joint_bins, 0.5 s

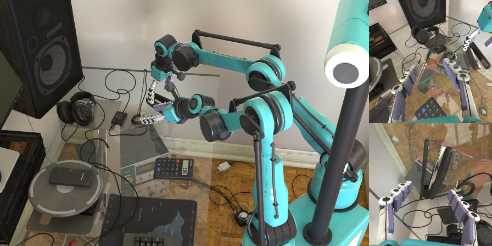R joints -5 60 104 0 80 -1, 799 -109 815, 17 1 -98, -11 99 0, 87. L joints -19 14 135 146 -43 42, 634 77 935, 81 12 -57, 15 -99 0, 64. Torso joints 25. Camera -420 972 2190, 51 -51 -69, -71 -71 0

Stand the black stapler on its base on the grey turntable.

128 128 128 128 128 128 191 128 128 128 128 128 128 140 128
